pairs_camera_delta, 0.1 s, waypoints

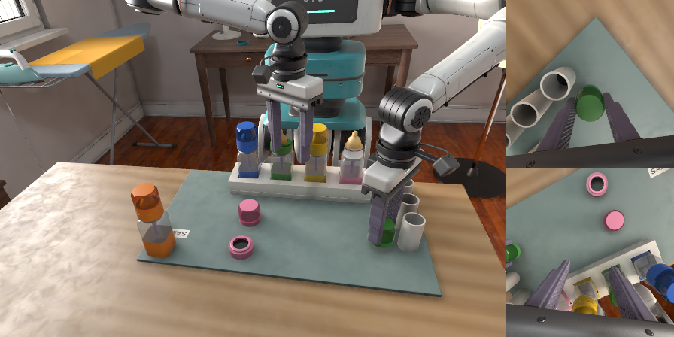R 80 -39 738, 8 82 56, -70 -36 62, 67. L 258 122 686, 7 83 55, -71 43 -56, 46. Base. Camera 558, -7 -83 -56

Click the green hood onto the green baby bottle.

R: position x=-62 y=+97 z=-15 rotation rx=-1.1 ry=-10.3 rz=-6.9 grip=+3 | L: position x=-36 y=-101 z=-20 rotation rx=+0.2 ry=+0.0 rz=-0.2 grip=-10 | base forward=+0 left=+0 turn_left=+0.0
